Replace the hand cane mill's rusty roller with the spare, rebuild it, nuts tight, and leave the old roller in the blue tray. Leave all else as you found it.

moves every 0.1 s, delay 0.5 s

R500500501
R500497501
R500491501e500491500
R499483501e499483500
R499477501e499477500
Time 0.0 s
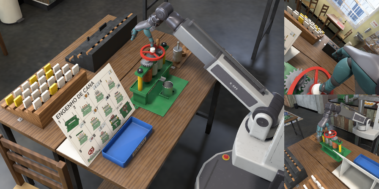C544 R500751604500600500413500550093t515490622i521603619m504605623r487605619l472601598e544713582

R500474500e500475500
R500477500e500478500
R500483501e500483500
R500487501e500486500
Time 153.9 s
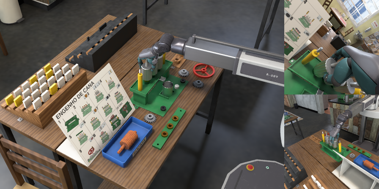C544 R506778583508599511414501552048t516516622i524580623m506579623r492529564l483531557e551727556

hold
hold
R501499501t501524494i498489499m500487497r500500499
Rt501500500i500499500m500499500r500500501
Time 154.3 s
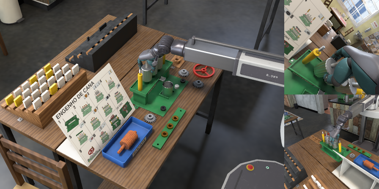C544 R506779583508599511414501552048t516516622i524580623m506579623r492529564l483531557e551728556

Rt500499500i500501500m500501500r499500500
Rr500500499
Rt499500500i500501500m500501500r500500499
R500498500m500501500
R500489500t500496499i500505500m500505499r500500501
R500477501t500492499i500509499m500507499r500500503l500500502
R500465501t500491500i500511499m500509500r499501509l500500509
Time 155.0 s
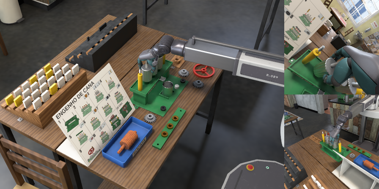C544 R506779583508599511414501552053t516514622i524582623m506581624r492529565l483531557e551728557

R500459501t499494500m500506500l500500506
R500464500i500503500m500502500r499501506l499501509
R500475501i500499500r500502504
R500487501i500498501r500501503l500501506
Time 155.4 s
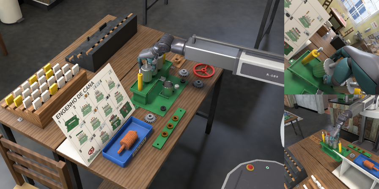C544 R506772583508599511414501552065t516509622i524589623m506587623r492529567l483531558e551723556

Ri500497501r500501503
Rl500501502
hold
Rl500501501
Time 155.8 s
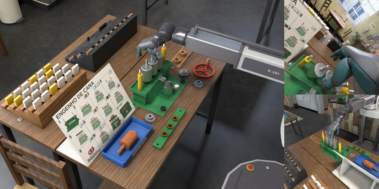C544 R506759583508599511414501552073t515505622i524594622m506591623r491530575l482531567e551711556

hold
hold
R500501501
hold
hold
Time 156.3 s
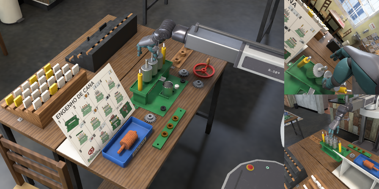C544 R506758583508599511414501552071t515505622i524591623m506591623r491531578l482533570e551710556

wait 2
Rt500497500i499504499m500502500r499501505l500500501
Rt500492501i498508498m499507501r498508523l499504513
Rt500488500i497511497m499512500r496536541l494523531
Rt500489500i498509497m498512500r497564536l489552532
Ri499506498r498563517l490558517
Rr500541501l496542500
Rt500499500r500517497l499522493
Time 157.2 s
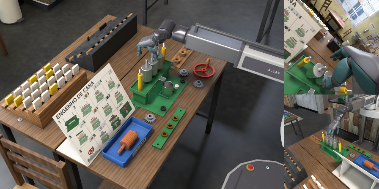C544 R506758583508599511414501552074t515503622i524592622m506592623r491532581l482533571e551710556

Rr500506498l501511495
R502498496499500500500t500503500i500497501m500497500r500498499l501495502
R507495486498500500500t500507500i500494502m500493500r500493500l501491504
R512492477498500501500t500510500i500491503m500490500r500490499
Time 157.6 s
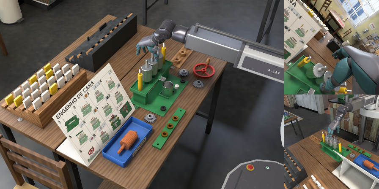C544 R506758583508599511414501552093t515491622i521603619m504605623r487600621l471591604e551710556

R515490471497500502500t500511500i500490503m500489500r500490499l500497501
R515492470497499502500t500510500i500489502m500489500r500490500l500497501
R513496475497499502500t500508500i500493501m500495500r500495500l500499500
R511500478497500501500t501511500i500494501m500498500r500496500l500499501
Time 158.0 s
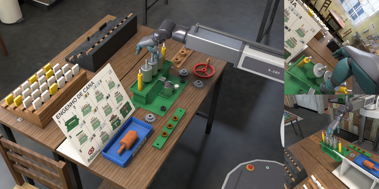C544 R507757580508599510414502552093t515494622i521601620m504602623r488602620l472593603e552709554

R511504478497500501500t500497500m500499500r500499500l500502499
R511511478498500501500t500498500m500496500r500496500l501500500
R510519480498500501500t500500499l500497501
R510528480497499501500t500503500i500501500m500499500l500497501
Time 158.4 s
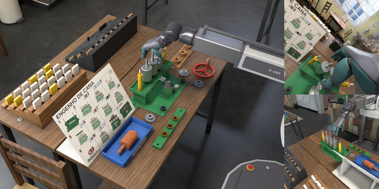C544 R513754567504600506414500551068t515506622i521588623m504589623r488590620l472589604e560707545

R511538477497500502500t501520497i500491500m500495499
R513543474497500502500t499500500i500502500m500499500l500501500
R514544473497499502500t500499500i500502500m500499500l500499500
R514545473497500502500t500492501i500504499
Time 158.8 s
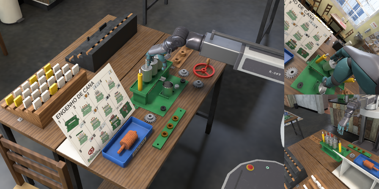C544 R518757558503600503414501551065t515506622i521585623m504587623r488587619l472589604e566711537

R514545473497500501500m500501500l500499500
R513544473497500501500t500498500
R513544474497500502500
R513544474497499502500
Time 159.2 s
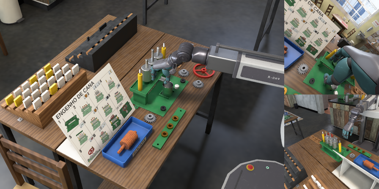C544 R523774547500600500414500550053t515516622i521583623m504584623r488585619l472587605e574726529

R513542475497499501500
R511536478497500501500
R508526485
R505516491499500501500
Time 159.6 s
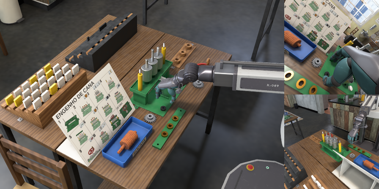C544 R528794535497600496414500551060t515510622i521585623m504585623r488585619l472586605e581743519

R502506497
hold
hold
hold
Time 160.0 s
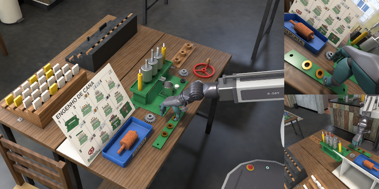C544 R534812524495600492413500550060t515510622i521585623m504585623r488585619l472586605e586755513

hold
R500507501499500499500
R500514502
R500517502
R500517501500499500500
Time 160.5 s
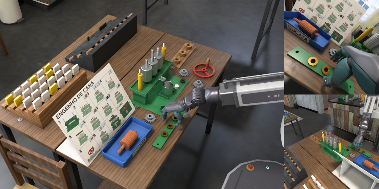C544 R534814522494599491413499550060t515510622i521585623m504585623r488585619l472586605e586757512

R500515501
R500511501
R499506501
hold
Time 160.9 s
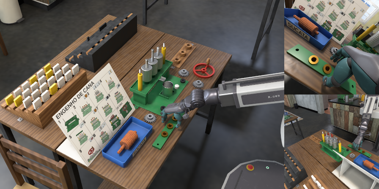C544 R535820522495599491413501550060t515510622i521585623m504585623r488585619l472586605e586761513

R500500501
hold
Rt500502500i500495501m500498500r500498500l500505499
Rt500505500i500491501m500495500r500495500l500502500
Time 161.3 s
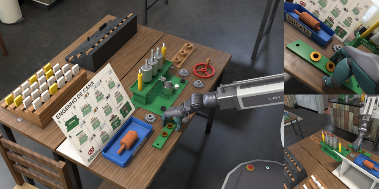C544 R534824522495599491413500549060t515510622i521585623m504585623r488585619l472586605e585765513

Ri500493500m500495500
Ri500500499m500495500r500495500l500497501
Ri500502500m500495500r500495500l500496501
Rt500501500i500498500m500495500r500495500l500496501
Rt500502500i500494500m500494500r500495500
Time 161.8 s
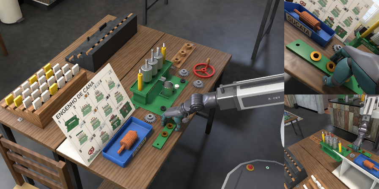C544 R534824522495599491413500549053t515513622i521579623m504582623r488582619l472589604e585765513

Rt500503500i500496500m500494500r500495500
Ri500495500m500499500r500495500
Rt500499500i499500500r499500500
Rt500511497i500494499m500495498r500498500l500497501
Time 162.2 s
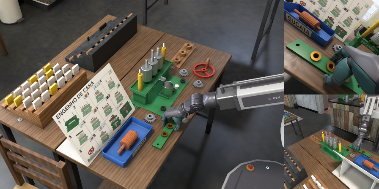C544 R534824522495599491413500549047t515515622i521578623m504576623r488577619l472584606e585765513

Rt502525493i500487498m500491497r500496499l501494502
Rt503534489i500481497m500488497r501494499l501491502
Rt503532489i499481496l500490501
Rt503533489i499480496m500487497l500491501
Rr500494499
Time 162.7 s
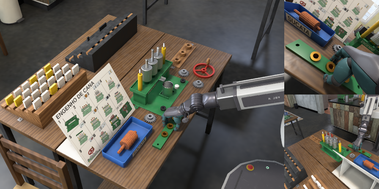C544 R534824522495599491413500549043t515517622i521575623m504575623r487575620l472583606e585765513

hold
R500499501
R500493501
R500487501
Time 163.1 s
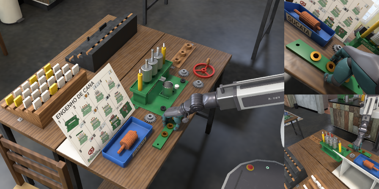C544 R534824522495599491413500549040t516519622i521574623m504574623r488574620l472572608e586765513

R500484501
R500483501t501534488
R500488501
hold
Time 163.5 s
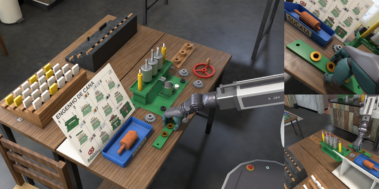C544 R534824522495599491413501549040t516518622i521574623m503573623r487573619l472569608e586764513

hold
hold
hold
R498488508
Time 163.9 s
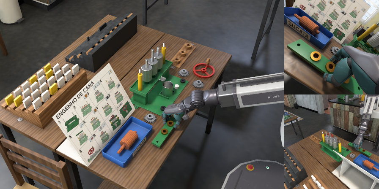C544 R534818522495599491413501549040t516518622i521573623m503573623r487572619l472569608e586760513

R496478517
R494468525
R492461530
R491458533
R490457534500499500500t500534488m501489497
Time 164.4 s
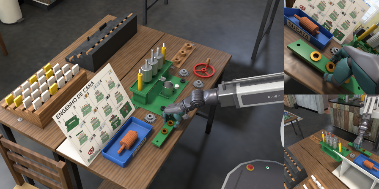C544 R534818522495599491413501549040t516518622i521573623m503573623r487572619l472569608e586758514

R490456534
R490456535
R491457534499500501500
R491457534
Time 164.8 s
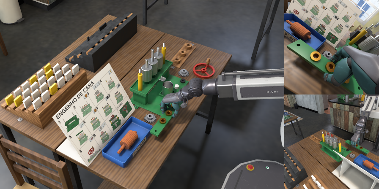C544 R531801535495599490413501549040t516518622i521573623m503573623r487572619l472569608e583746524

R491457534
R491457534
R490457534500499500500
R490457534
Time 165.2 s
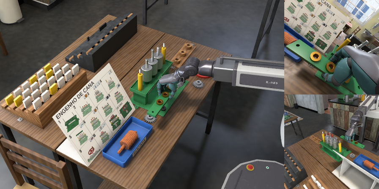C544 R526783550495599490412501548040t515518622i521573623m504573623r487573619l472569608e578731536

R491459532
R493464529500500501500
R495473523
R496483517
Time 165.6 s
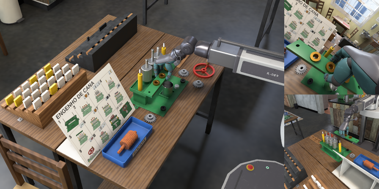C544 R523766563495599489412501548040t515518622i521573623m504573623r487573620l472569608e573716550

R495491517
R494497521
R492502528500499500500
R491505534
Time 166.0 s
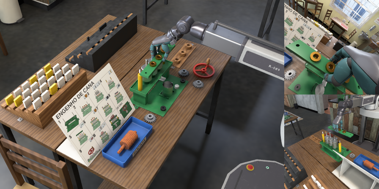C544 R519749577495599489412500547040t515518622i521573623m504573623r487573620l472569608e569703561

R492505532
R494503523
R497500513
hold
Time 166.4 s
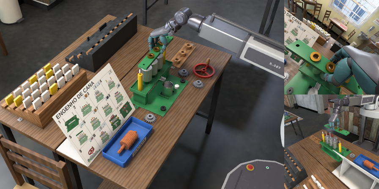C544 R516748587495599489412501547040t515518622i521573623m504573623r487573620l472569608e566703570

hold
hold
hold
hold
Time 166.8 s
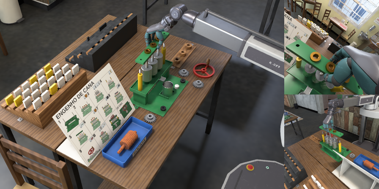C544 R513751597495599489411501546040t515518622i521573623m504573623r487573620l472569608e563704579

hold
hold
R501497500
hold
hold
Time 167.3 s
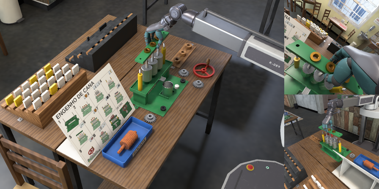C544 R513751597495599489412500547040t515518622i521573623m504573623r487573620l472569608e563704579

hold
R500501499500501500500
R500505497500503500500
R501509498
R501511499
R501512501
R500513501
R500512500
